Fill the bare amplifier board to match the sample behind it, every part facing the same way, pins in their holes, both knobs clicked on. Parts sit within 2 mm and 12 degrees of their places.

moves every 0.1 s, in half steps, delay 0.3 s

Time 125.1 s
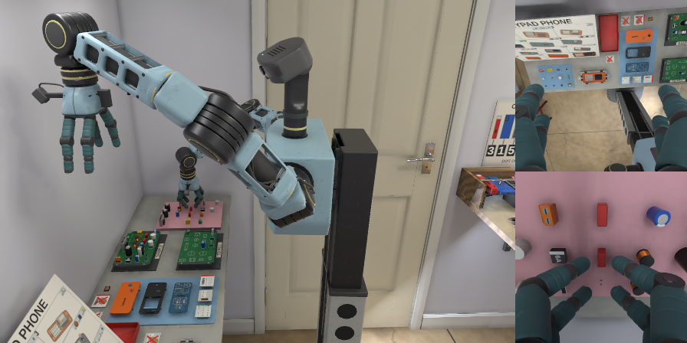C524 R428696611499598519400500496021t518481631i519519631m481518631r481482631e492605620 L419569429500600500504500600112t519566631i519434631m481434631r481566631e483550407

Ri500498500m500499500
R500500500t500504500i500494500m500495500r500504500
R500502500500498500500
Rt500504500i500494500m500495500r500504500
Rt500504500i500494500m500495500r500504500
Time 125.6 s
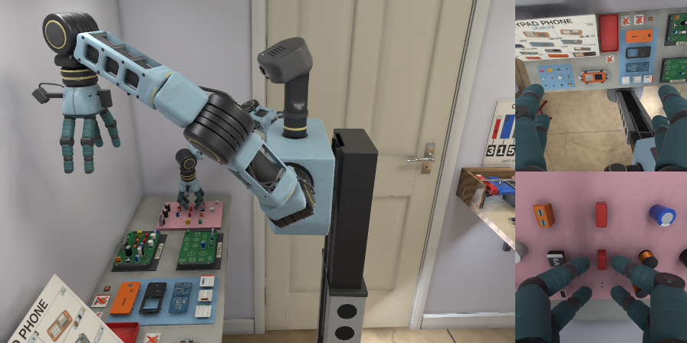C524 R428697611499598520400500497020t518481631i519518631m481518631r481482631e492605620 L419569429500600500504500600112t519566631i519434631m481434631r481566631e483550407

R501500498t500504500i500494500m500495500r500504500
Rt500504500i500494500m500495500r500504500
Rt500499500i500499499m500495500r500504500
Rm500495500r500504500
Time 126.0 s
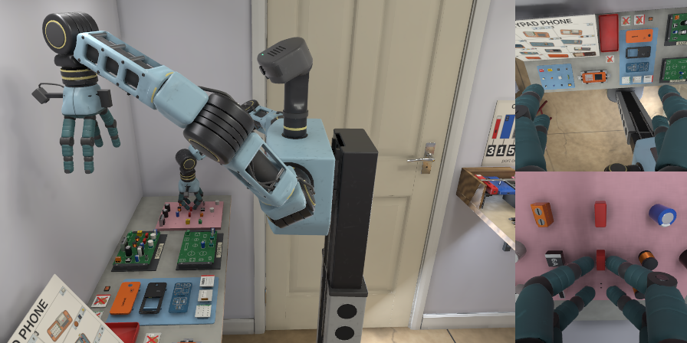C524 R428697611499598520400500496008t518487631i519511631m481512631r481487631e492605620 L419569429500600500504500600112t519566631i519434631m481434631r481566631e483550407

Rm500495500r500504500
Rm500497500r500504500
Rr500504500
Rt500503499i500495498m500495497r500504498
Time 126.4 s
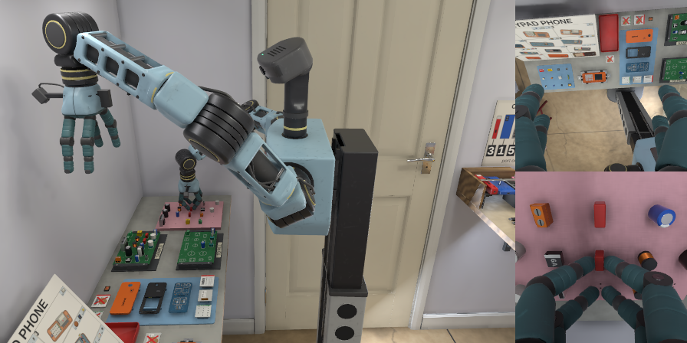C524 R428697611499598520400500496008t518486631i519510631m481506631r481491631e492605620 L419569429500600500504500600112t519566631i519434631m481434631r481566631e483550407

R503492499t500506498i500491496m500490495r500508496
R503486499t500508497i500488495m500488493r500510494
R503470497r500510495
R505456493m500489495
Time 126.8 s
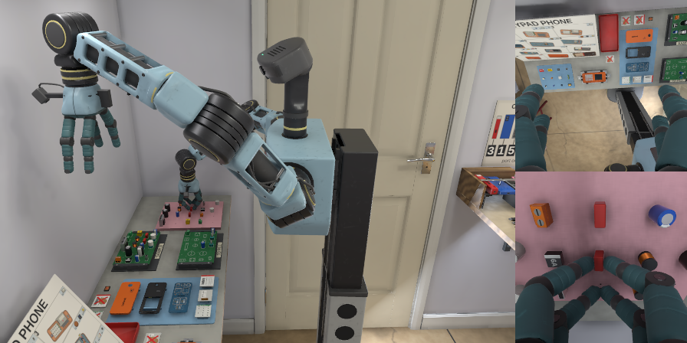C524 R428697611499598520400500496006t518487631i519509630m481505631r481493631e492605620 L419569429500600500504500600112t519566631i519434631m481434631r481566631e483550407

R511448474
R520452450
R533464414e497490501
R543480384e485490494
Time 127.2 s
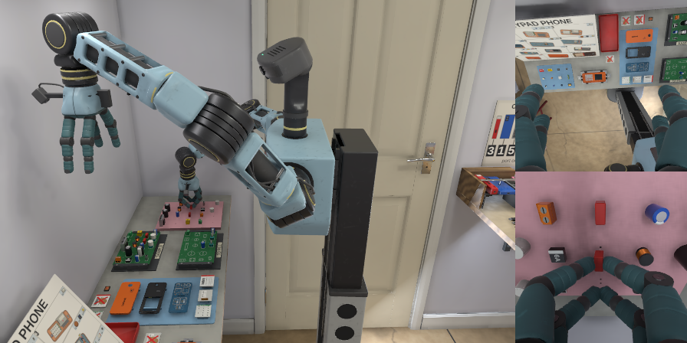C524 R428693610499598520400500496005t518488630i519508630m481504630r481493630e494604621 L419569429500600500504500600112t519566631i519434631m481434631r481566631e483550407

R550490361e469492487
R555496350e456496480
R558498347e444498473
R558500347498502499500e433502464
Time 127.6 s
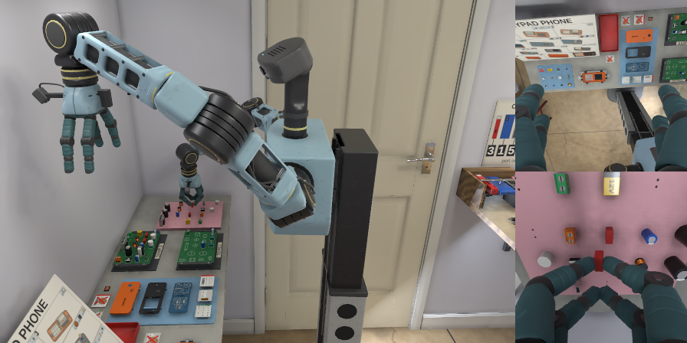C524 R432688597499598520400499496004t518488630i519508630m481504631r481493630e493602621 L419569429500600500504500600112t519566631i519434631m481434631r481566631e483550407

R560506347e423506451
R557512350e416514442
R551520370e421518440
R541528394e431518442
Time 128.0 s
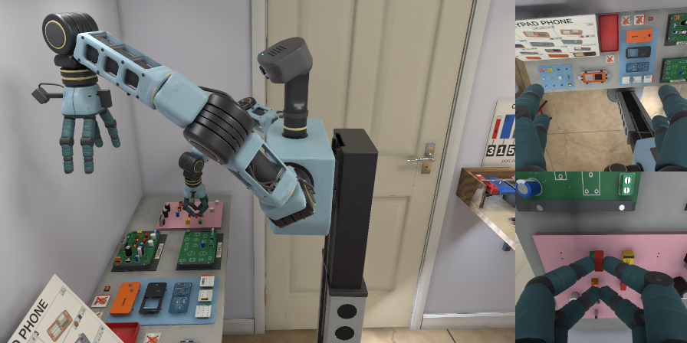C524 R440687574499598521400499496004t518488630i519508630m481504631r481493630e484602616 L419569429500600500504500600112t519566631i519434631m481434631r481566631e483550407

R528526431e455520458
R518522462e474514474
R509512484
hold
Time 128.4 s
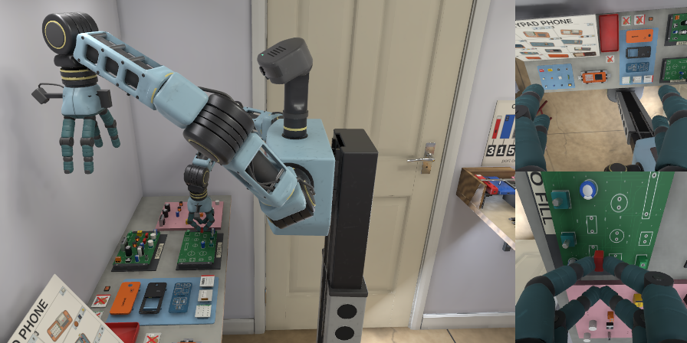C524 R447691555499598521400500497004t518488630i519508630m481504631r481493630e473605607 L419569428500600500505500600112t519566631i519434631m481434631r481566631e483550407

hold
hold
hold
R500500500499500497500
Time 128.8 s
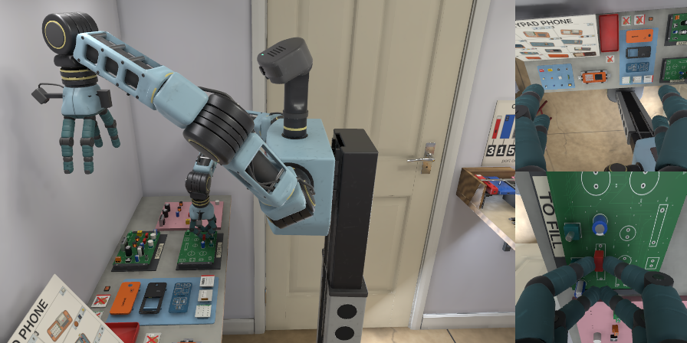C524 R449693551499598520400500497004t518488630i519508630m481504631r481493630e472606606 L419569428500600500504500600112t519566631i519434631m481434631r481566631e483550407

R498502499499500493500
R498502499499500491500
R498504499499500491500
R498504499
R500504500
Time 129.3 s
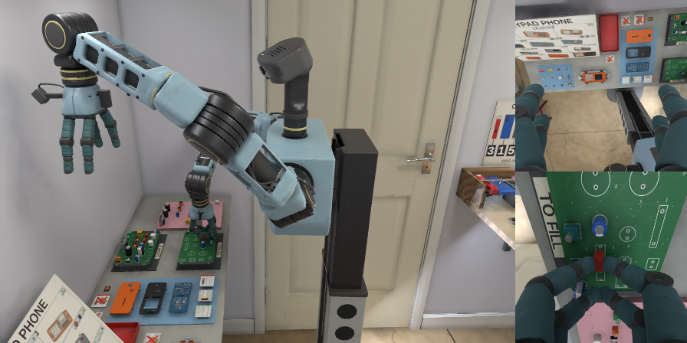C524 R449693551501598519400502497004t518488630i519508630m481504631r481493630e471606605 L419569428500600500504500600112t519566631i519434631m481434631r481566631e483550407

R503504499
R502506501
R502506501
R502506501
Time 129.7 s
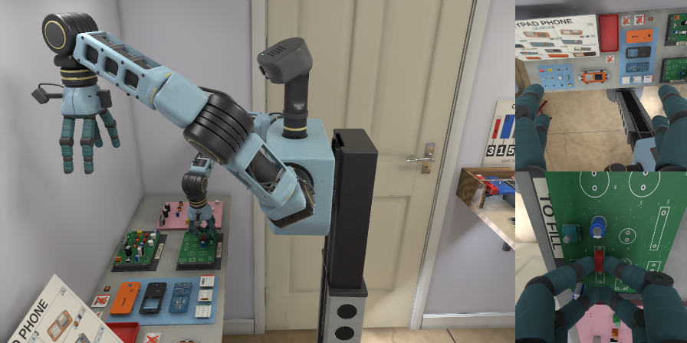C524 R448694551504598519400505497004t518488630i519508630m481504631r481493630e471606605 L419569428500600500504500600112t519566631i519434631m481434631r481566631e483550407

R502506501
R503506499
R502500501
R502498501
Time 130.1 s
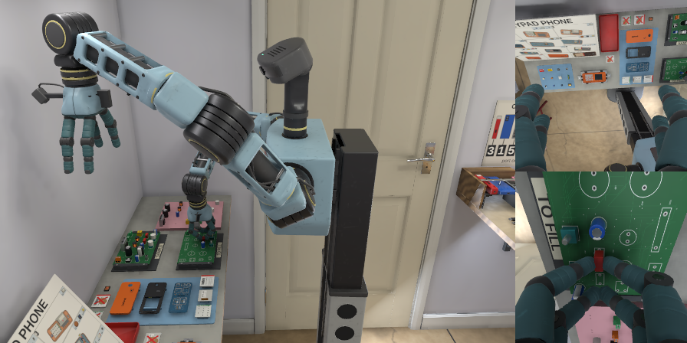C524 R448695551504598519400505497004t518488630i519508630m481504631r481493630e471607605 L419569428500600500504500600112t519566631i519434631m481434631r481566631e483550407

hold
hold
hold
hold
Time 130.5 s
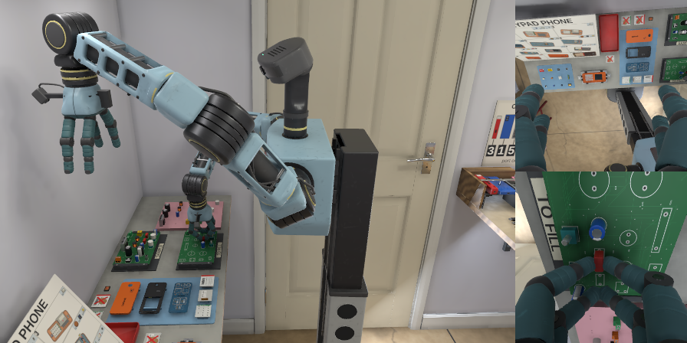C524 R448695551504598519400505497004t518488630i519508630m481504631r481493630e471607605 L419569428500600500504500600112t519566631i519434631m481434631r481566631e483550407

Rm500489494r500511495
R503502499t500509497i500485493m500485492r500514493
R503502499502502501500r500515493
R503504499
R502506501m500485492
hold
R502500501
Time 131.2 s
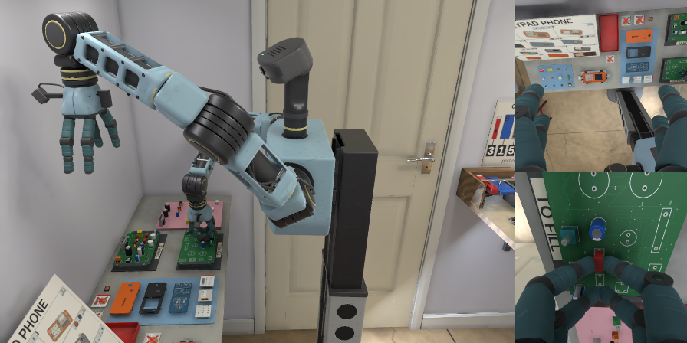C524 R448695551504598520400505497004t518488630i519508630m481504631r481493630e470607604 L419569428500600500504500600112t519566631i519434631m481434631r481566631e483550407

hold
hold
hold
hold
hold
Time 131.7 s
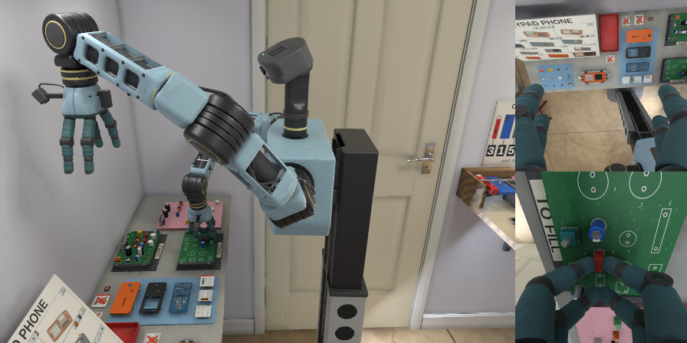C524 R448695551504598520400505498004t518488630i519508630m481504631r481493630e470607604 L419569428500600500504500600112t519566631i519434631m481434631r481566631e483550407

hold
R503498503501500498500
hold
hold
hold
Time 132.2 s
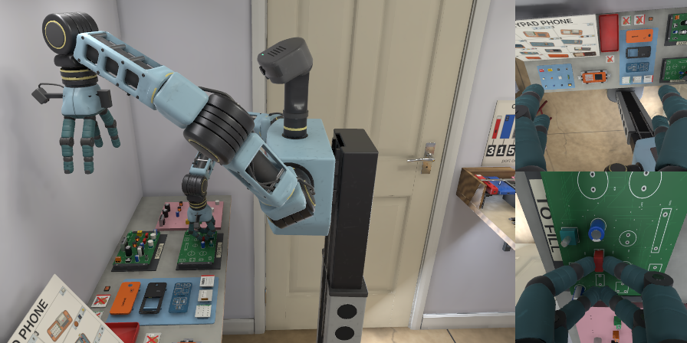C524 R448695551504598520400505498004t518488630i519508630m481504631r481493630e470607604 L419569428500600500504500600112t519566631i519434631m481434631r481566631e483550407

R502500501
R502502501
hold
R503502499
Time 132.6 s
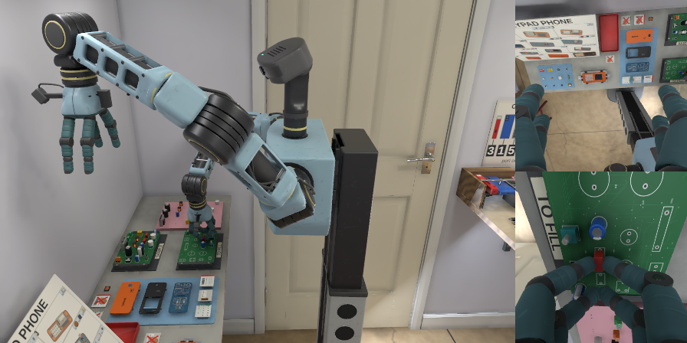C524 R448695551505598520400506498004t518488630i519508630m481504631r481493630e470607605 L419569428500600500504500600112t519566631i519434631m481434631r481566631e483550407

R503502499
R503502499
R502502501
hold
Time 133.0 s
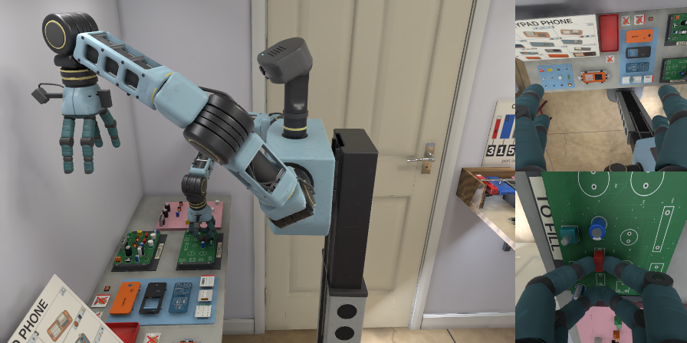C524 R448695551505598520400506498004t518488630i519508630m481504631r481493630e470607604 L419569428500600500504500600112t519566631i519434631m481434631r481566631e483550407

R502502501
hold
hold
hold
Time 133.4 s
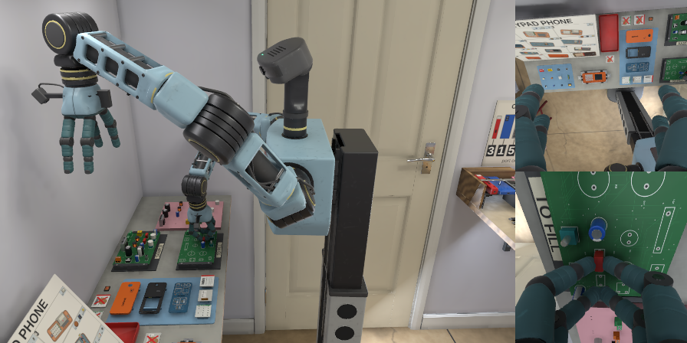C524 R448695551505598520400506498004t518488630i519508630m481504631r481493630e470607604 L419569428500600500504500600112t519566631i519434631m481434631r481566631e483550407

Rt501508497i500487494m500487493r500512494
Rt500503499i500495498m500494498r500505498
Rt500499500i500501500m500501500r500499500
R503496499t500497500i500503500m500503500r500497500
R502494501t500496500i500504500m500504500r500497500
